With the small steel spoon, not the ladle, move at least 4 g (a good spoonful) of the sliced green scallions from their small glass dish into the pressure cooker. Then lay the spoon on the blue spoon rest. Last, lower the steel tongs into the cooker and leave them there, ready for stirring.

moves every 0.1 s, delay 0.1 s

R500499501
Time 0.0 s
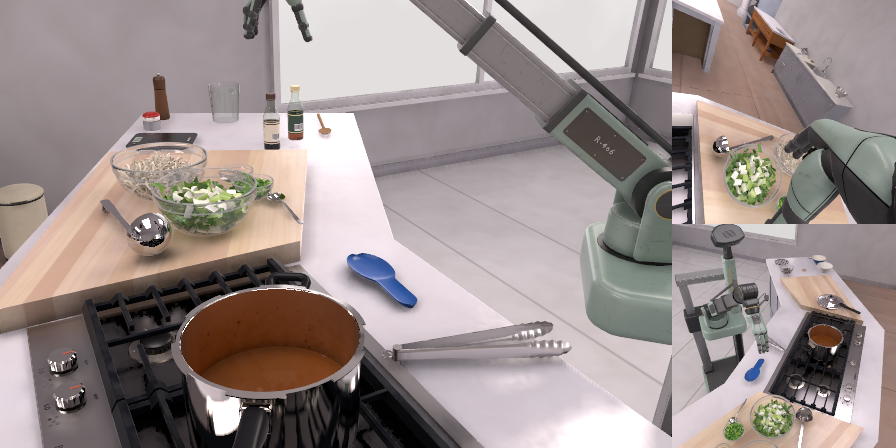C524 R472539548500600500404500529096t515488623i521606624m504606625r487607622e519503542

hold
Ri501500500r500489501
Ri502500500m501500500r500458494
Rm502500500r502436467
Rm502500500r503447447
R500500501i501500500r502475456
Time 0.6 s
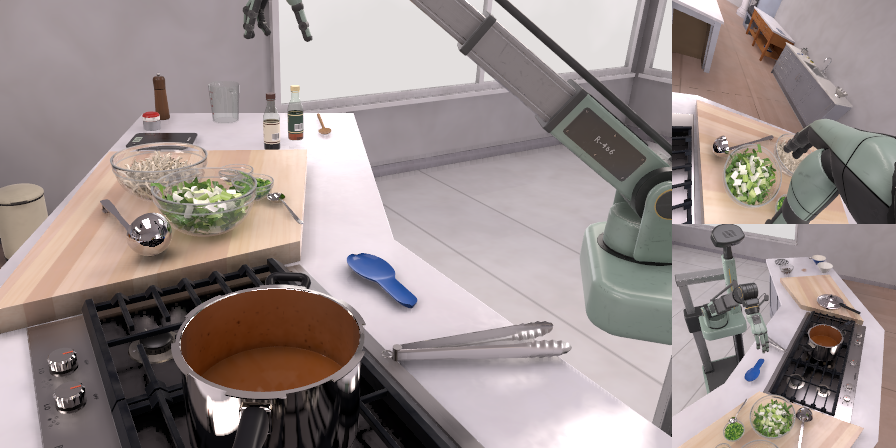C524 R472539548500600500404500529096t515488623i523605624m505606625r488565615e519503542

Rr501496477
Rr500499493
Ri500498501r500500495
R500501501499501500500t500504501i500493501m500496500r500501496
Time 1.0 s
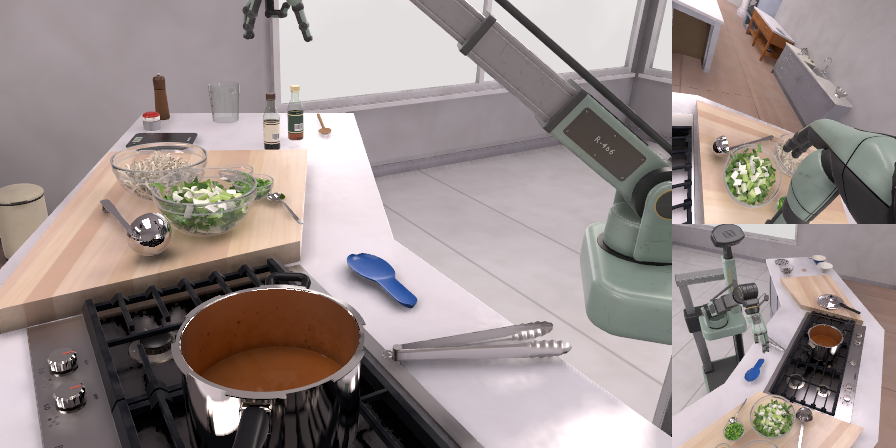C524 R472539548500600500404500529096t515488623i524605624m506606625r490539570e519503542

R500503502498502500500t500507501i500490501m500493500
R501509504496506500500t500510501i500489500m500490500
R501515506494509499500t500510501i500490500m500489500
R502523509491514499500t500511500i500490500m500489500
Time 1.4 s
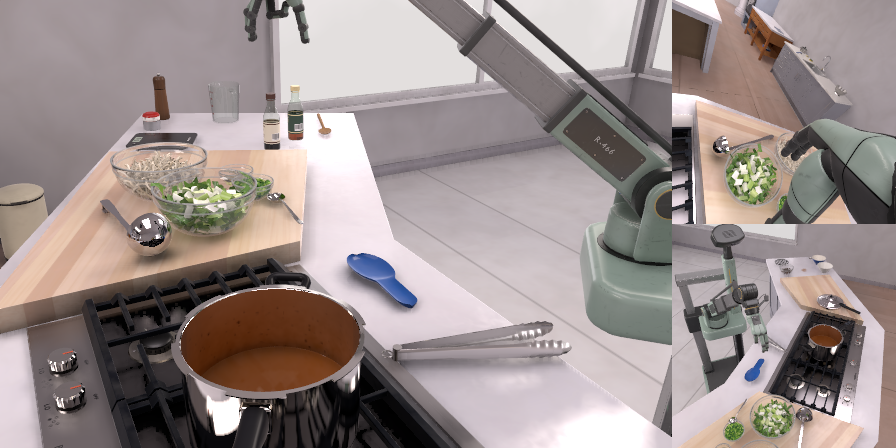C524 R472540549500600498405500531088t515495624i524595626m506600625r490540566e519504542

R502530511488519499500t500511500i500489500m500489500
R503539514484524499500t500511500i500489500m500489500
R505546517481529499500t500510500i500489500m500489500
R506555519478534498500t500511500i500495500m500489500
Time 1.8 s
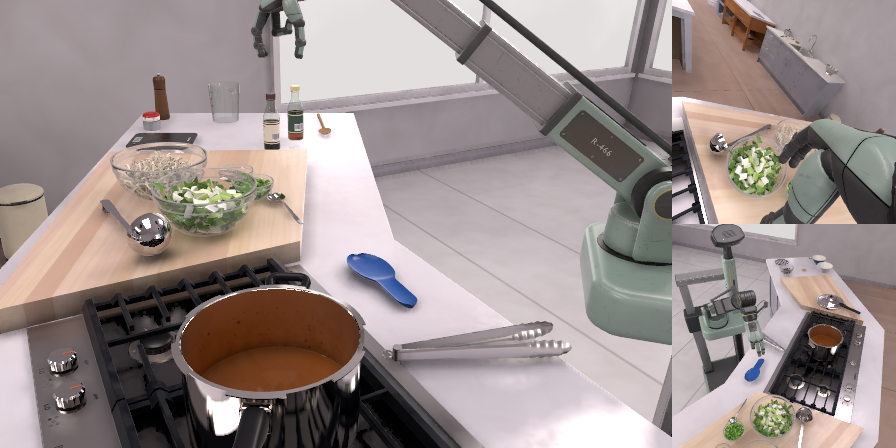C524 R473548551499599487412506547061t515508624i523582625m506586625r490540566e519511545

R507563521476538497500t500510500i500495500m500495500
R508568522475542497500t500503500i500497500m500495500
R508572523475545496500t500503500i500497500m500496500
R509573523476547496500m500498500
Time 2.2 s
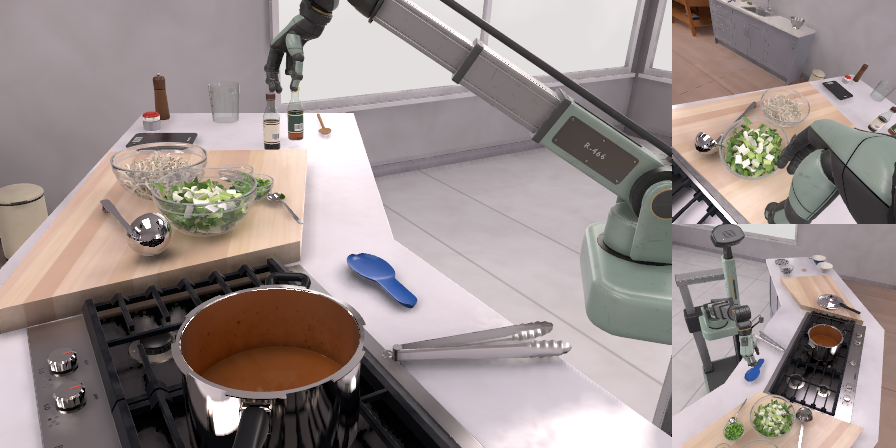C524 R474564555493594466432521571043t515518625i523575626m506577625r490540566e520527552

R509574522476548495500t501512498i500494499m500494499r500500498
R510575522478549494500t500502500i500499500m500499500r500499500
R510575521479550493500
R510574520481549492500i500503500r500500501
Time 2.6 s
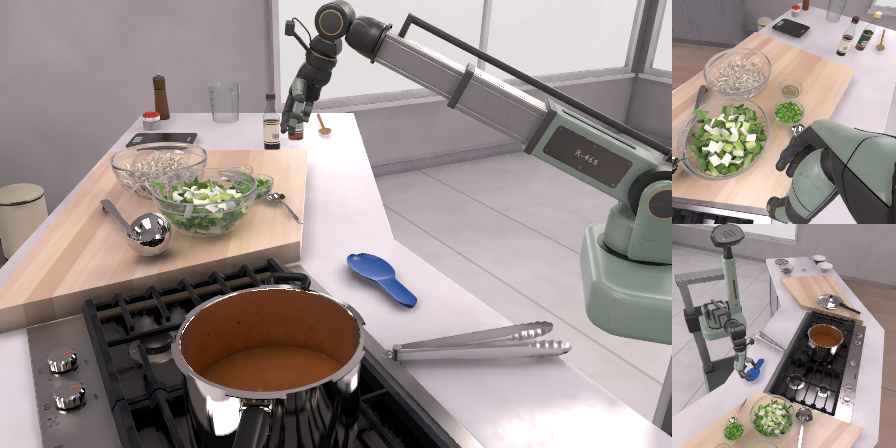C524 R476587561476583450474544586032t516524624i523571625m506572625r490540565e521546559

R509571520482548491500
R508566518484545491500
R507561516486542492500
R507555514488538492500
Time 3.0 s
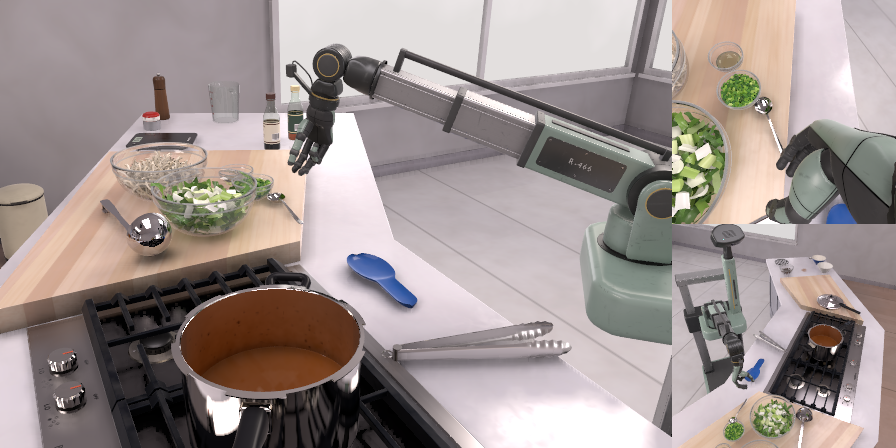C524 R478612568453574452528564572037t515521625i523573625m506573625r490540566e521565565

R506549512490534493500
R505541510492529493500
R504533508494523494500
R503525506496517495500
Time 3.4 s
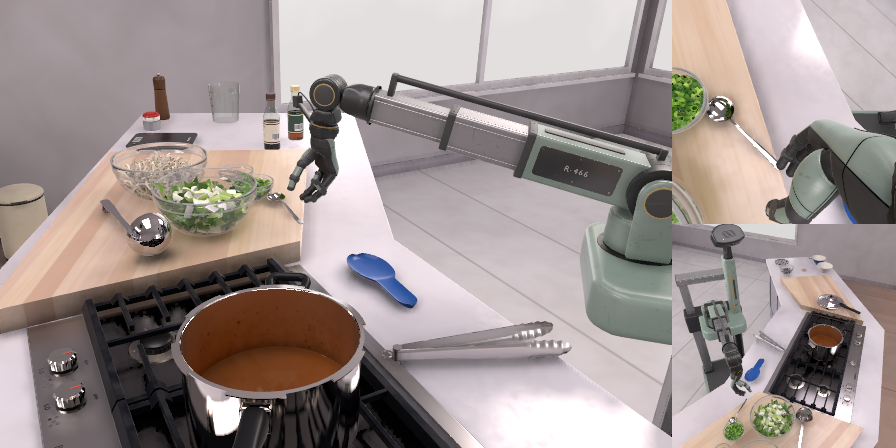C524 R480629573442573463556568547037t515521625i523573625m506573625r490540566e519578568

R502517505497512497500
R501510503498508498500
hold
hold
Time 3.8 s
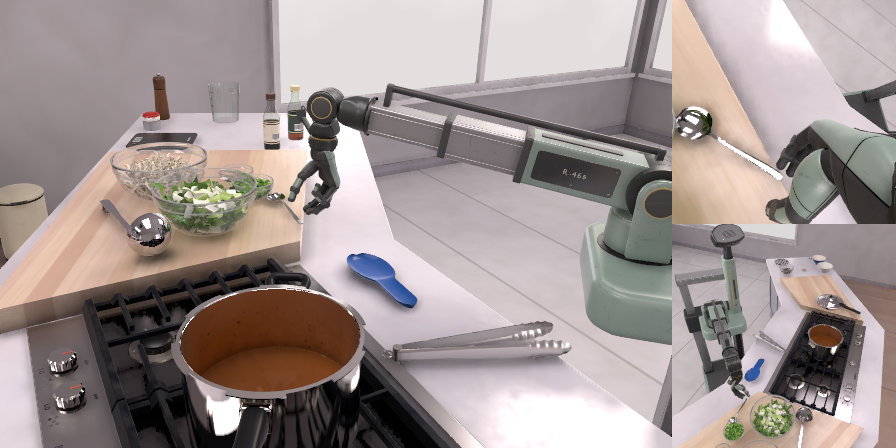C524 R480635574440574470565567535037t515521625i523573625m506573625r490540566e518583570

hold
hold
R500502501
R500505501500499500500
R500511501
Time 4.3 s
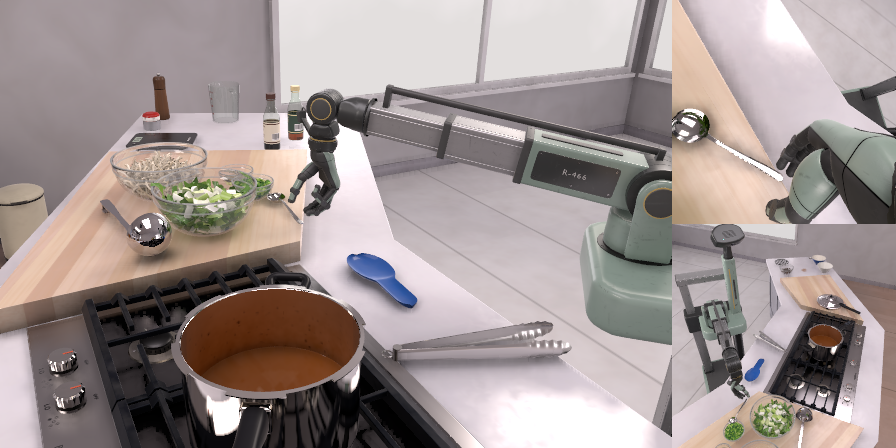C524 R481636575440574471567567533037t515521625i523573625m506573625r490540566e518584570

R500516501500499500500
R500521501500498500500
R500524501
R500524501500498500500
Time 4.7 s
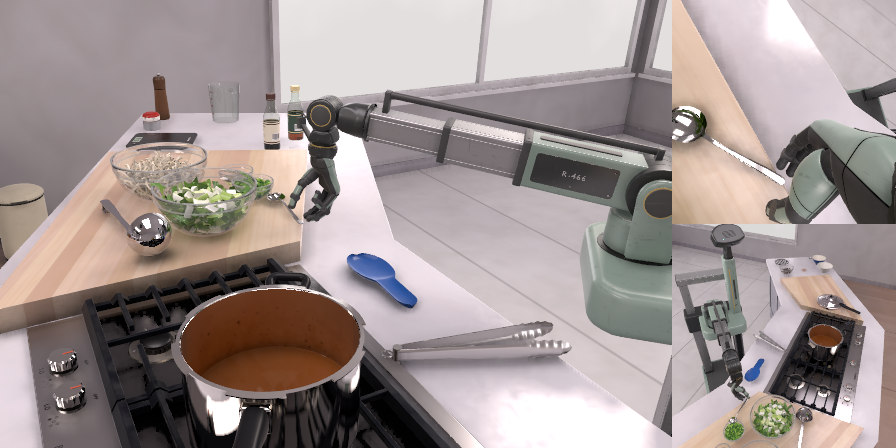C524 R481641575440574470566567534037t515521625i523573625m506573625r490540566e518587570

R501521502
R504514503500499500500
R507508504
R509503505
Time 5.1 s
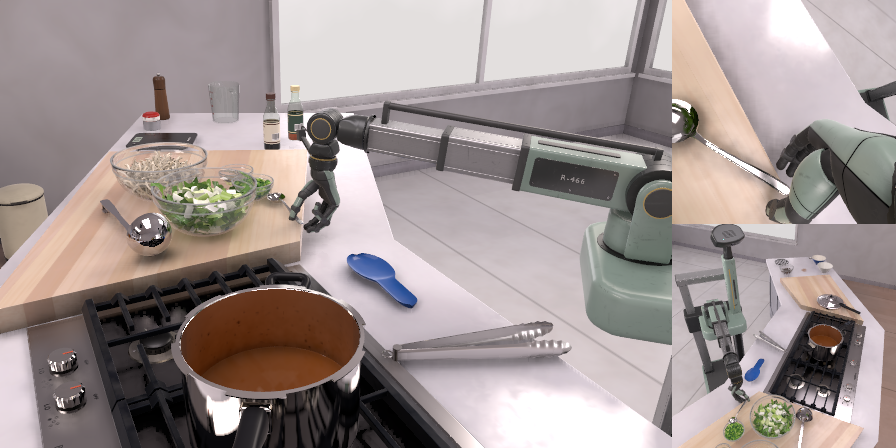C524 R481647575441574469566567535037t515521625i523573625m506573625r490540566e518593571

R510501506
R510500506
R510500506
R510501505
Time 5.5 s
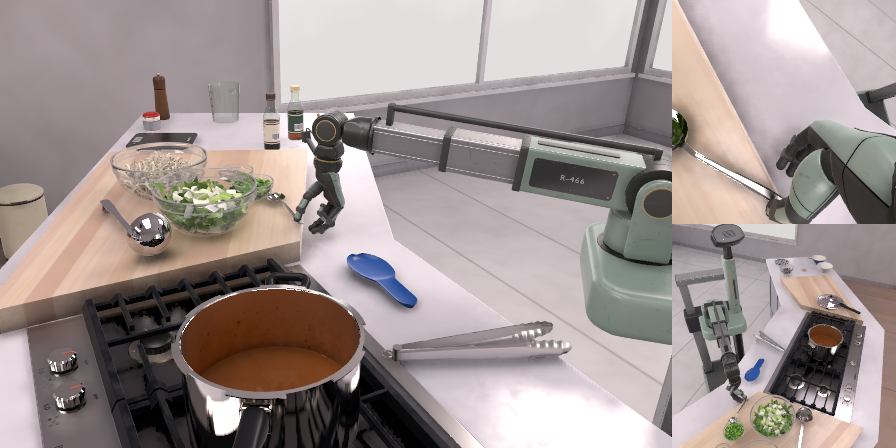C524 R483649577441574469566567535037t515521625i523573625m506573625r490540566e521594572

R509502505
R508502505
R507502504
R504501503500499500500
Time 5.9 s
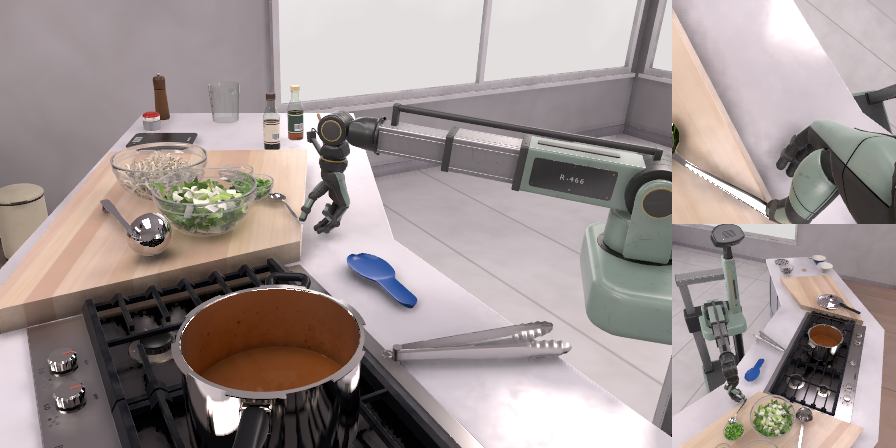C524 R487649578441574469566567535037t515521625i523573625m506573625r490540566e524595573

R502499503500497500500
R499497503499495501500
R497495504499492501500
R495493504499490501500
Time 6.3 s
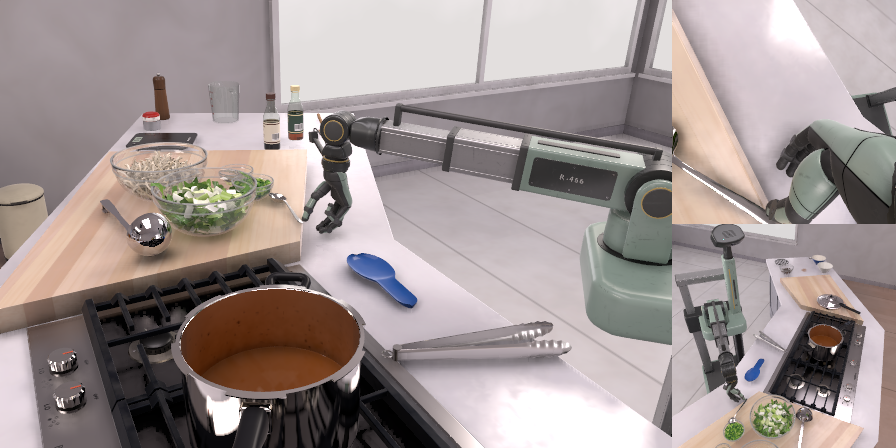C524 R488649579441574467565567536037t515521625i523573625m506573625r490540566e525595574

R494492505499487501500
R495492504499487502500
R495493504499488502500
R496494503499491501500
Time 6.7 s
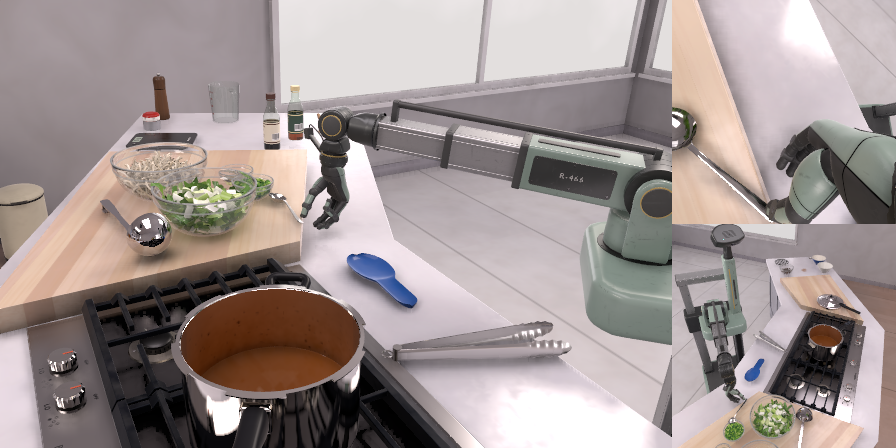C524 R486647580445573459559568543037t515521625i523573625m506573625r490540566e524593577

R497496503
R498497502500497500500
hold
R500499501
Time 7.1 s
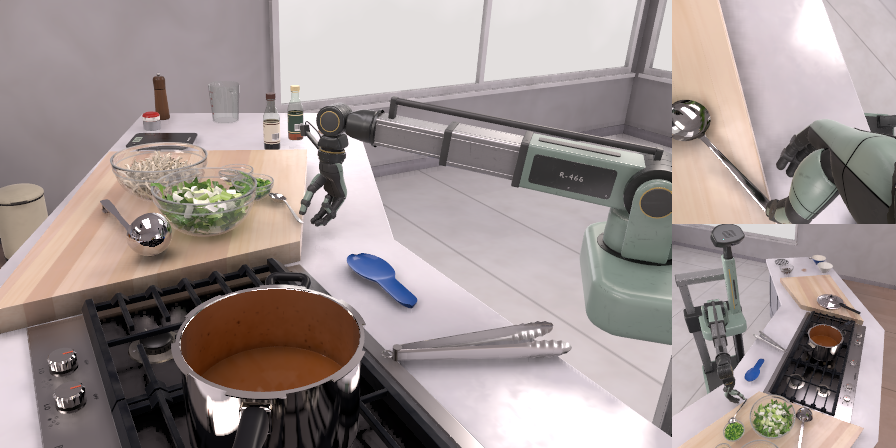C524 R485646581448572455555569547037t515521625i523573625m506573625r490540566e522592579

hold
hold
R500500499500501500500
R499500498500502500500
R498500496500504500500
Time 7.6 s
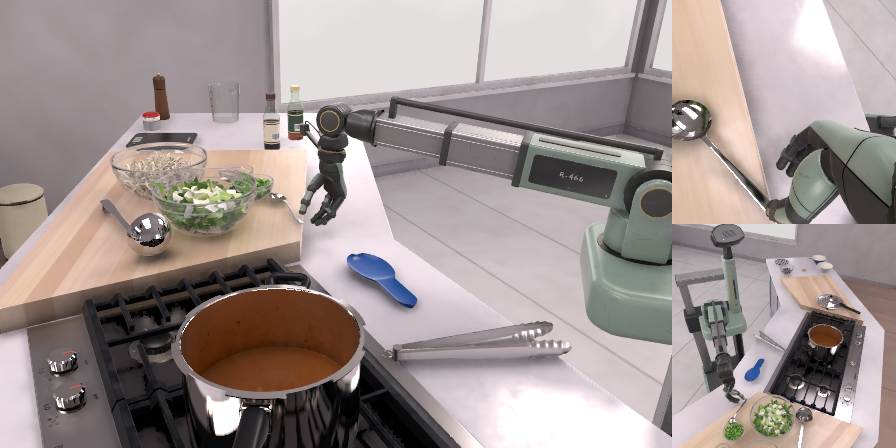C524 R485645581448572455554569547037t515521625i523573625m506573625r490540566e523592579

R496500495500507500500
R494500492500510499500
R493500490501512499500
R492500487501514498500
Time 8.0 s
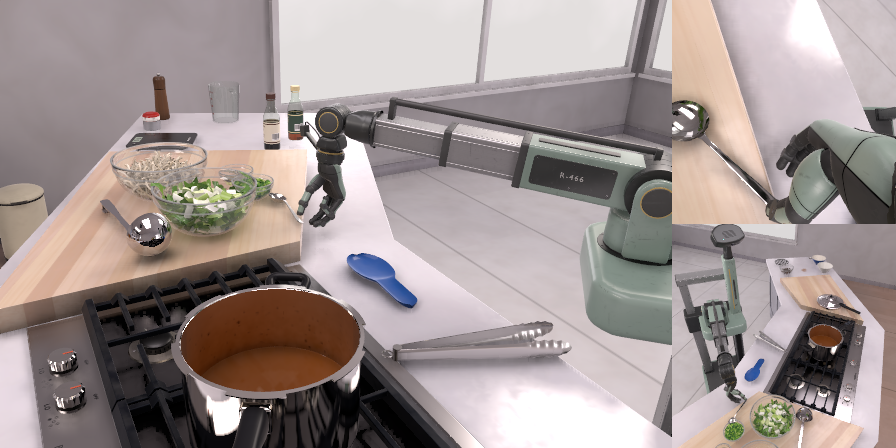C524 R484646579445572458557569544037t515521625i523573625m506573625r490540566e522592577

R492501487501515498500
R493505489501514498500
R495509492501510499500
R499511496
